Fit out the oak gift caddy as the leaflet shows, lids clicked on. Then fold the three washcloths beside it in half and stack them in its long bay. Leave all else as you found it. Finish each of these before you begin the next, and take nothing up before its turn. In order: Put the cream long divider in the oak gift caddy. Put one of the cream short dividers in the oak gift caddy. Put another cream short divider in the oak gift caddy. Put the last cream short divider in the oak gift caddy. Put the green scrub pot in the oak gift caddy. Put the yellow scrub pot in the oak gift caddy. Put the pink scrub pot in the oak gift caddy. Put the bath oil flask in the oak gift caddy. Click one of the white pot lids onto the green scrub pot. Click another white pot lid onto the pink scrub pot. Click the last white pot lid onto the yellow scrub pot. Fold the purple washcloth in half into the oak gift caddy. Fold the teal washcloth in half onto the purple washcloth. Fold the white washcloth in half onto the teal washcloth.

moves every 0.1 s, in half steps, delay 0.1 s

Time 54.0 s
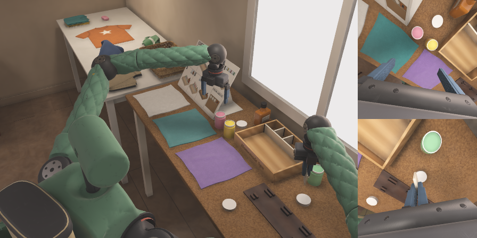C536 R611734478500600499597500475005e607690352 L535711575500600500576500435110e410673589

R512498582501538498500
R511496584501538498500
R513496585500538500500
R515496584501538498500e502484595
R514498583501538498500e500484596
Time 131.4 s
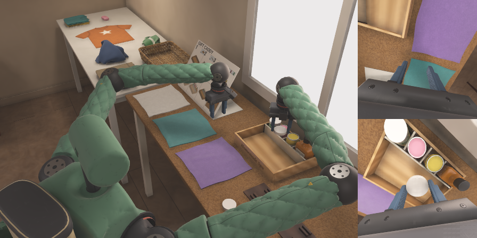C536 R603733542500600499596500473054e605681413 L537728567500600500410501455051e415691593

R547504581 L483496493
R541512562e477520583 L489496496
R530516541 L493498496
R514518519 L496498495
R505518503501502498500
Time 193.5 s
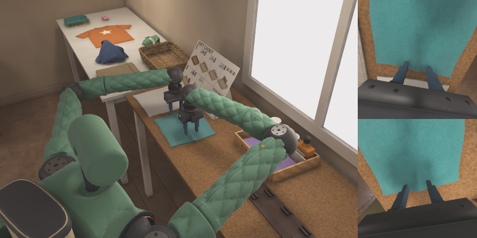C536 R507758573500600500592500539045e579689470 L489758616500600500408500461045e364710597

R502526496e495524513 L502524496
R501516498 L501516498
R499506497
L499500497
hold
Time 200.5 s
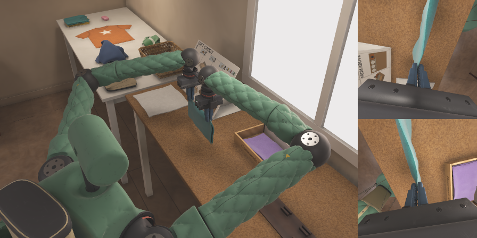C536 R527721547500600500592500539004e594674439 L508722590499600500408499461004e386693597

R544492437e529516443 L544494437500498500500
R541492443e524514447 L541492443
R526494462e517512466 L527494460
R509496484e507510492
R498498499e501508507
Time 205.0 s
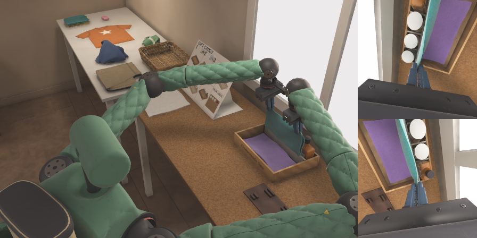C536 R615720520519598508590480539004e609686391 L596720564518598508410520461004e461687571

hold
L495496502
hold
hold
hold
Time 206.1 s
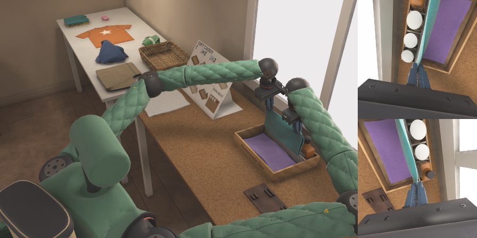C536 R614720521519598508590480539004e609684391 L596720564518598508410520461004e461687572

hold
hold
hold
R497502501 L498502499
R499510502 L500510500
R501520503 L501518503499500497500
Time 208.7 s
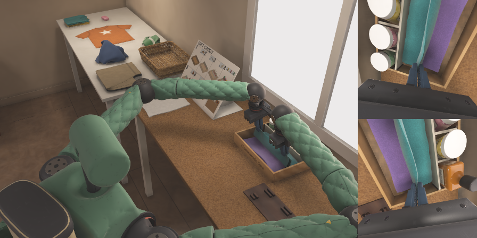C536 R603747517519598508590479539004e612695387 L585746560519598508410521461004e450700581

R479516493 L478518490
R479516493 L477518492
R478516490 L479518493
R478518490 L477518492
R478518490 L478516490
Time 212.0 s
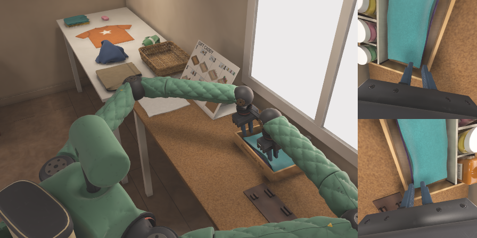C536 R590744511517598508590481540022e611694384 L571744554517598507410519460023e440698586

R487446495494500515503 L488448493493500517500e528480483
R489458496495500513500 L490460497493500512500e524486486
R492468498495500509500 L492468498495500509500e520492488
R494482499 L494482499e516502493
L496490500500500500503e514508496
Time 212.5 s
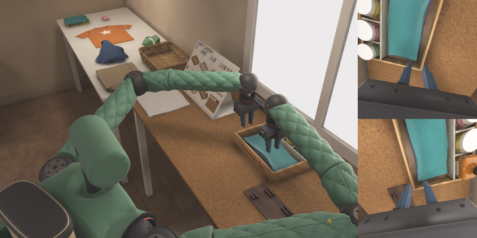C536 R588732510505600502591495540030e610689385 L569732553505600502409506460027e444691583

hold
L496496498500500500500
L496498498
hold
hold
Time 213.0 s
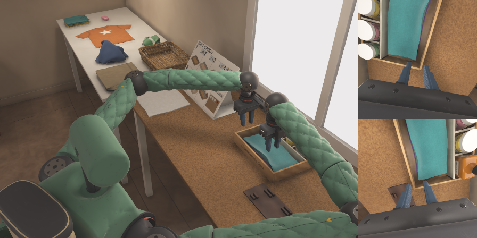C536 R587731510505600502591495540030e610689386 L569731553505600502409505460030e444691583

hold
R497502510499500502495 L484496507
R500510521499502502487 L470494513499500502500
R501522535499502502500 L451494523498498504500
R503528545500500504491 L438494530500496504500
R504534550500500504500 L429494534500496504500e447504521
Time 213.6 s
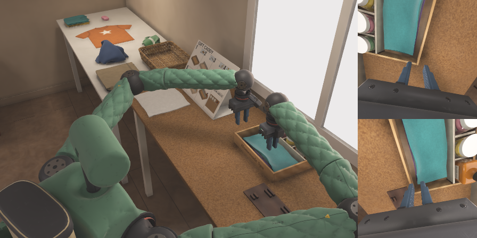C536 R588735515503600501592497540008e610690390 L562731556503600501409503459030e439691585

R504534550498500504494 L422492534498496504503e442504523
R501538544498500504500 L418492537498498504500e435506523
R501538535 L418494537498498504508
R502538522 L420496534
R500538512 L420496534499500502504
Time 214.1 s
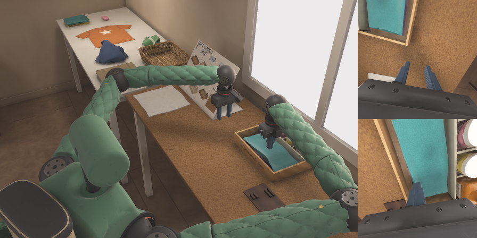C536 R589745526500600500592500540000e610694400 L542730565500600500410500457038e421691591

R499534506 L426496530500500500500
R498528504e500516516 L437496527e449506510
R498522504e500510516 L453496520e465506506
R496514503 L465496513e479508505
R497506501 L481500506
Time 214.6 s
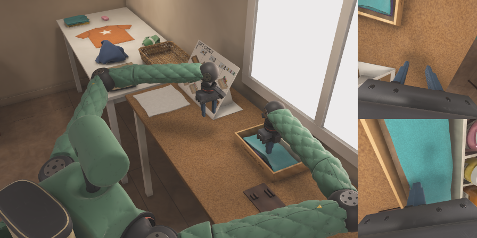C536 R590753528500600500592500540000e611697402 L527730572500600500410501457042e404692595

L493498501500500500503
hold
L498496499
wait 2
R496498498
R495500497
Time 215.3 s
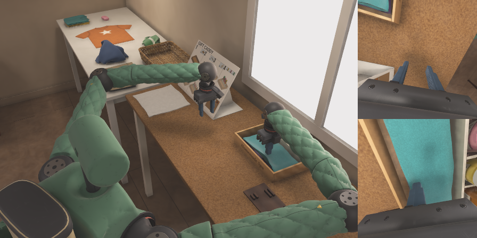C536 R590754528500600500592500540000e611698403 L525730573500600500410500456045e402693595

R493500496
R490502497
R489502496
R489502494
R489502494
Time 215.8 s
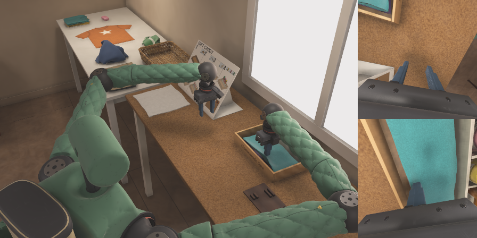C536 R588755527500600500592500540000e611698402 L525730573500600500410500456045e402693595

R489504494
R489504496
R489504496
R489504496
R489504494
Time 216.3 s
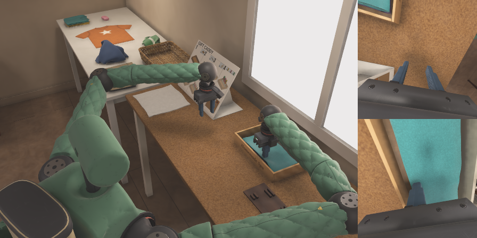C536 R586757526500600500592500540000e611699402 L525730573500600500410500456045e402693595

R489504494
R489502494
R492502498
R494500499
hold
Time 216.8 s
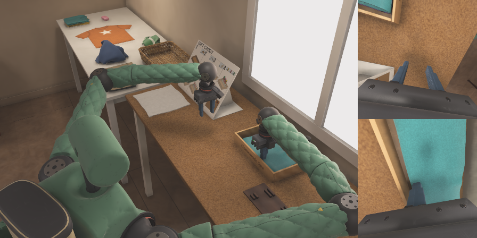C536 R584758525500600500592500540000e611700401 L525730573500600500410500456045e402693595

R496498498
hold
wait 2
R498490499
R498480499
R498470499
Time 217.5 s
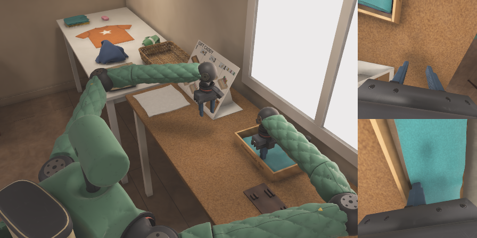C536 R584758525500600500592500540000e611700401 L525730573500600500410500457045e402693595

R496460498
R498438499e494476515
R497418501e492466514
R490408501e492466514
R481414501500500500513e492472518
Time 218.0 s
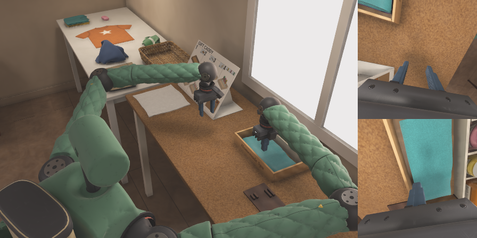C536 R584744525500600500592500540000e610694401 L525730573500600500410500456045e402693595

R458436506e491476529
R432460511500498500523e489482540
R414476512
R411484513500498500511
R409492512500496500500
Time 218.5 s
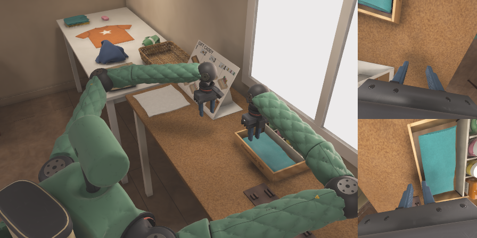C536 R569731527500600500591500541033e608687406 L525730573500600500410500456045e402693595

R412494511500496500507e487490552
R419492510
R433492509500498500504
R447494505
R463496505
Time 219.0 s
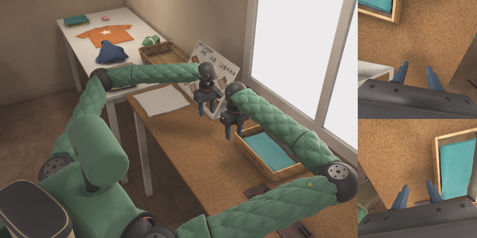C536 R549730530500600500590500543045e605683416 L525730573500600500410500457045e402693595

R479496500
hold
hold
hold
hold
hold
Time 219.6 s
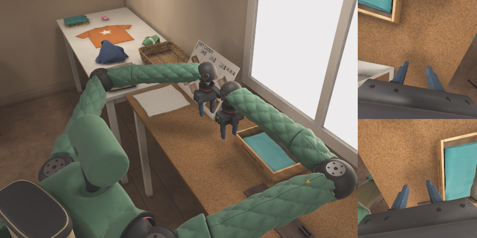C536 R546730531500600500590500543045e604683419 L525730573500600500410501456045e402693595

hold
R501498498
hold
R499498497
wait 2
B501503500
B505510500
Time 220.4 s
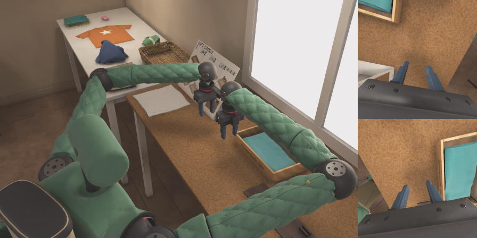C536 R546730530500600500590500543045e604683419 L525730573500600500410500456045e402693595

B510522500
B515534500
B518543499
B522551500
B525557500
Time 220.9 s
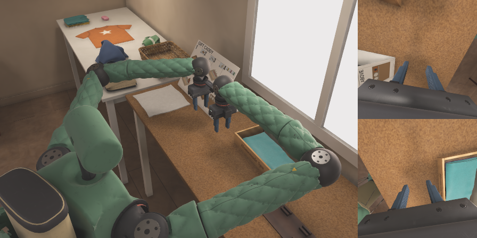C536 R538730546500600500590500543045e598683432 L518730589500600500410500457045e395693608

B527560500
B527562500
B526561500
B524554500
B522549500
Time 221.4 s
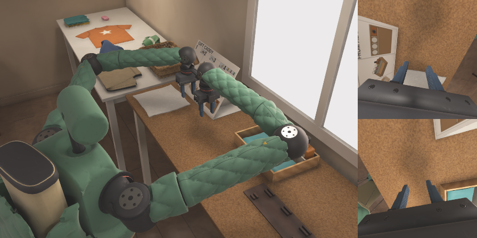C536 R524730576500600500590500543045e584683461 L503730619500600500410500457045e382693638

B517539501
B512529500
B507517500
hold
hold
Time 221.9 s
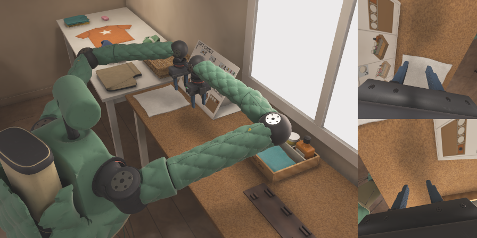C536 R516730591500600500590500543045e575683478 L496730634501600500410501457045e373692656

hold
hold
hold
R489498512 L489498512
R479500522 L477498521
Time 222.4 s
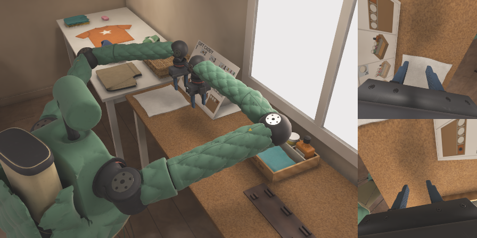C536 R517730591500600500590500543045e575683479 L496730634500600500410500457045e373693656

R465500538 L464500537
R454502550 L455502548
R446502561500498500500e471500582 L446504561500498500500e451514505
R444502565e465498584 L442504564e450512504
R442502568e461500588 L440502568e448514503
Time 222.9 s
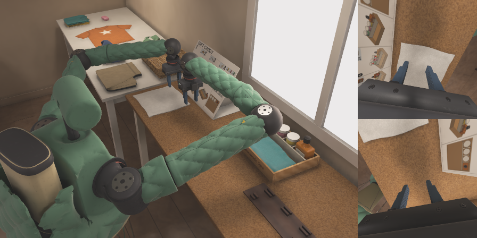C536 R507731603500600500590500544045e570682492 L486731646500600500410500456045e363695657

R442504568e459506587 L441502566e451518503
R446502566502498501500e458508584 L444502565500498500500e456516501
R443502567e454510584 L443502567e456516501
R444502565e453510581 L444502565e460516498
R444504565501498498500e449512581 L442504564e462518499
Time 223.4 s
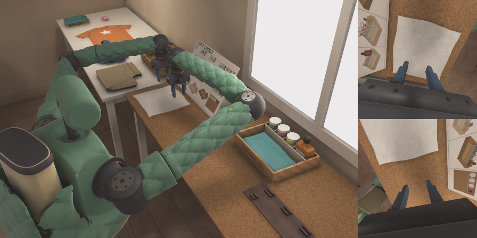C536 R491733622500600500590500545045e560681513 L470733664501600500411500455045e347697657

R447508564e448514579 L443508562502498501500e464518499
R447514562e447518576 L446514561e467518498
R459526550e457524561 L457524549
R468536537e469532549 L469534536
R480534523e478530536 L481536522
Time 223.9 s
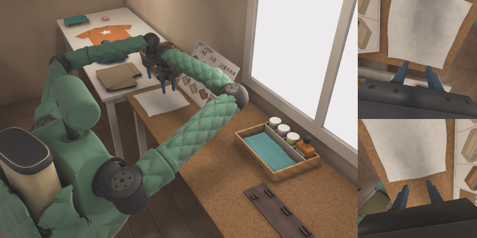C536 R479738638501600499589500545045e548682530 L457738680500600500411500454045e335701656

R489524512e487526525 L489526512500500500500
R494514503e490520518 L494512503
Re493514512
hold
hold
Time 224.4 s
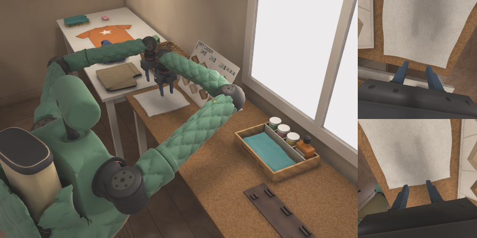C536 R476743641500600500589500545045e545685534 L455743682500600500411500454045e332704656

L501496498
hold
L504496497
hold
hold
hold
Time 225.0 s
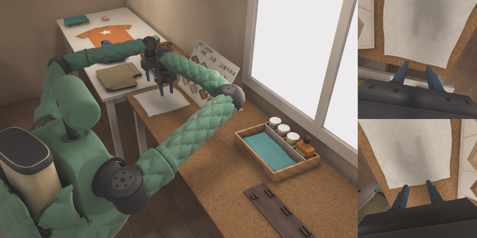C536 R476743641500600500589500545045e545685534 L455743682500600500411500454045e332703656

R501508494 L501508494
R502524492 L502522492
R503542490 L503540490500502500500
R502552488 L504550489
R502554488501500503500e506538506 L503554490
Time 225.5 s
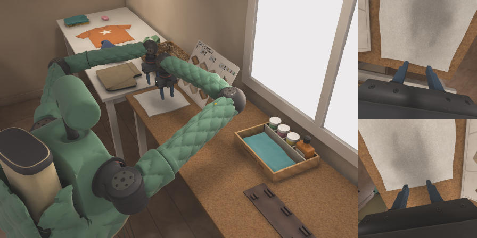C536 R477749639500600500589500545045e546688534 L456749681500600500411500455045e332706657

R501550489e503534506 L502550492
R501540494 L501540494
R500534496 L500532496
R501522498 L499524497
R499516497 L499514497
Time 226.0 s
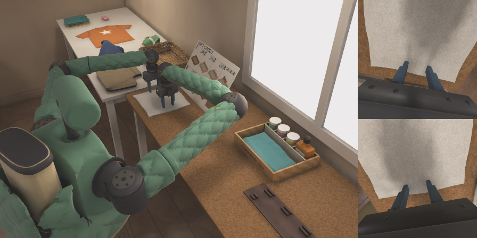C536 R477761638499600500589501545045e548695534 L456761680500600500411500455045e332711657

L499504497
hold
hold
hold
L502498496
hold
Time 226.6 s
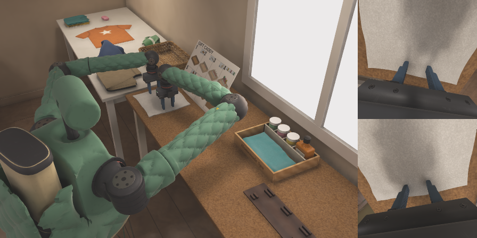C536 R477763638499600500589501545045e549696534 L456763680500600500411500455045e331712657

hold
L499498497
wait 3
R501498498
R501502498 L500500496
R499504497 L500502496
